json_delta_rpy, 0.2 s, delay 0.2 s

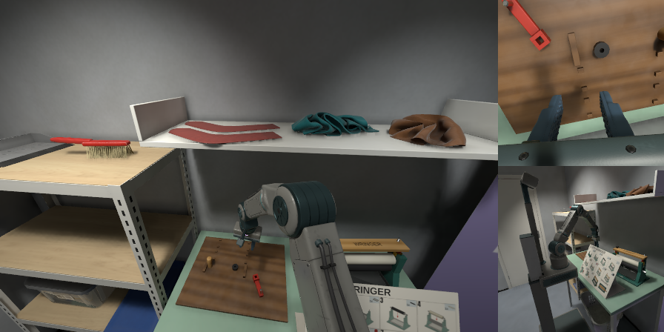R 592 235 151, 14 6 -99, 12 99 8, 42. Base. Camera 15 160 808, 90 10 -42, 11 -99 0

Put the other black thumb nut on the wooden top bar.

{"arm": {"position": {"x": -3.6, "y": 15.3, "z": -17.5}, "rotation": {"roll": -0.9, "pitch": 1.6, "yaw": 3.5}}}
